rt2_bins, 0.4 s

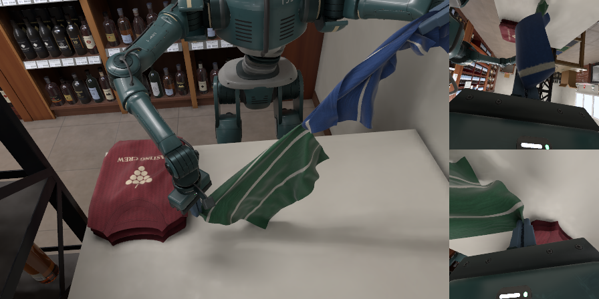R 563 -234 903, -1 4 -100, 77 -64 -3, 3. L 492 243 1361, 0 -80 -60, 100 -2 3, 3. Base. Camera 1060 -131 1678, -68 -2 -73, 4 100 -6

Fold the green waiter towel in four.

0 128 128 128 128 128 128 255 128 128 128 128 128 128 254 128 128 128
